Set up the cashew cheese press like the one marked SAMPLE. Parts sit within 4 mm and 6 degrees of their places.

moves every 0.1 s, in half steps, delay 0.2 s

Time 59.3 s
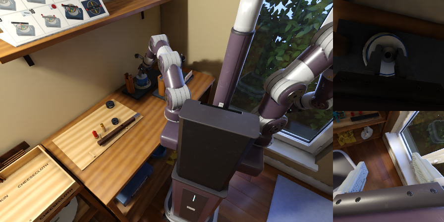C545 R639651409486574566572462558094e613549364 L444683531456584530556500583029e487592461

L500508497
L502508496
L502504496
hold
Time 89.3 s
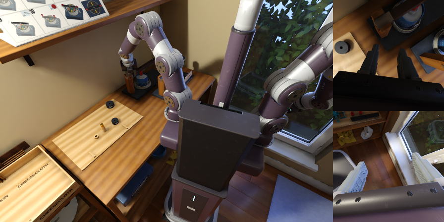C545 R639651409486574566572462558094e614549364 L435654484484588545594500534040e482555421

L468518409506434506500
L467524407503434506500
L462528409500434503500
L458532410500432500500
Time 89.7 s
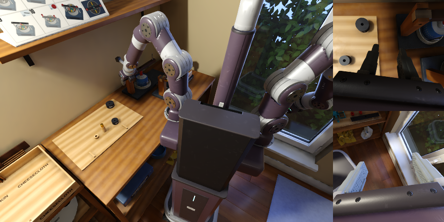C545 R639651409486574566572462558094e614549364 L429657464460584537567499574040e487556414

L454536411497432497500
L452540413497432494500
L451544414497434491500
L448548417497434491500
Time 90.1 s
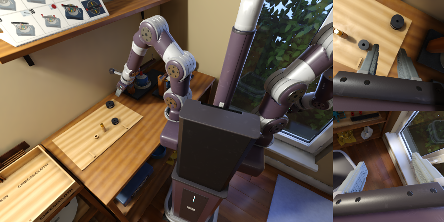C545 R639651409485574566572462558094e614549364 L420664445448585513523499597040e481558415

L444552418499434493500
L442554422500434494500
L441554429500438497500
L445550439499446499500
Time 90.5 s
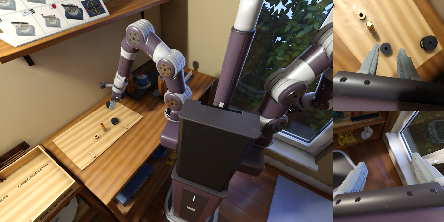C545 R639651409485574566572462558094e614549364 L409674427454588488475500597040e466565417

L457538455500460500500
L471526470500472503500
L483514483500486503500
hold
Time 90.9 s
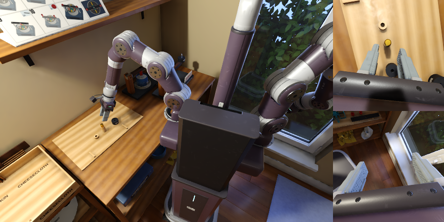C545 R638651409486574566572462558094e614549364 L400683416462589474445501583040e456573417

L499498501500500500500
hold
hold
hold
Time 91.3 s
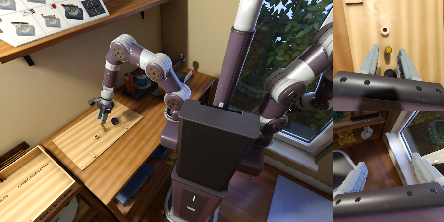C545 R638651409486574566572462558094e614549364 L397685413463589472439500579040e453575417

L503498500
L501506499
L496522496499500501500
L494534494
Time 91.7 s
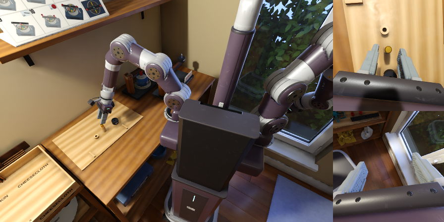C545 R638651409486574566572462558094e614549364 L397686413463588472439500580040e453576417

L493532496
L496528496501498501500
L496524496
L499518496
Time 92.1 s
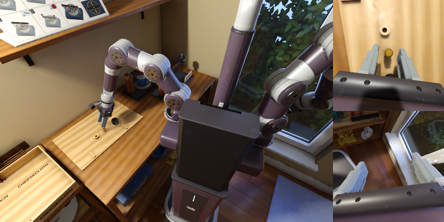C545 R638651409486574566572462558094e614549364 L396693412463588471439500579040e450581418

hold
hold
hold
hold
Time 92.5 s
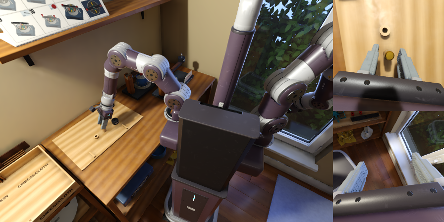C545 R638651409486574566572462558094e614549364 L395696412463588471439500579040e448584418

L501498501
hold
L501498501
L501498501
hold
hold
L501498499500500500460
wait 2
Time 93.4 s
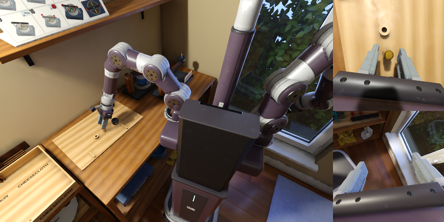C545 R638651409486574566572462558094e614549364 L395696412463588471439500579040e448584418

hold
hold
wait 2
Re500498500 Le511508497
Re500498500 Le519512493
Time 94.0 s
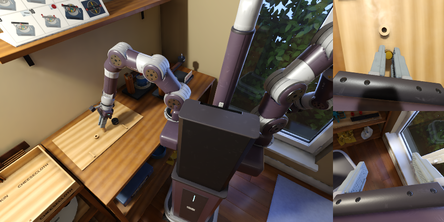C545 R638651409486574566572462558094e614549364 L395696412463588471439500579017e448584418

Re500498500 Le519512493
hold
L501484501
L499460501
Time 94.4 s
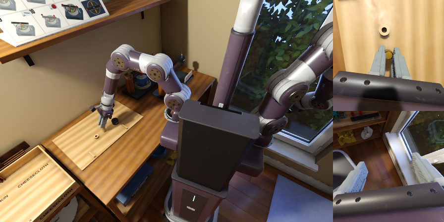C545 R638651409486574566572462558094e614549364 L395696412463588471439500579017e452586417

Re500498500 L499438501e524460491
L500426500
L507418499500496500500
L516416499503488500500
